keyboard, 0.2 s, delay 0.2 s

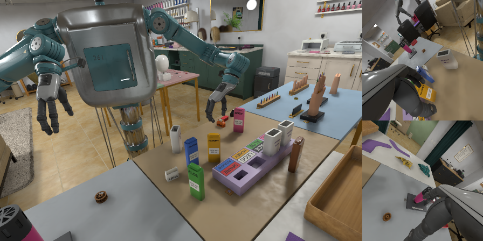R -382 215 500, 0 100 0, 12 0 -99, 96, tips 15 -12 123, 21 106 124, 4 106 125. L 117 344 695, 0 100 -1, 79 0 62, 58, tips 15 -10 124, 21 -83 125, 4 -83 125. Base. Camera 1316, -5 45 89, 99 10 0

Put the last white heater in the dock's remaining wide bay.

L> a26 f2 w3 e8 x1
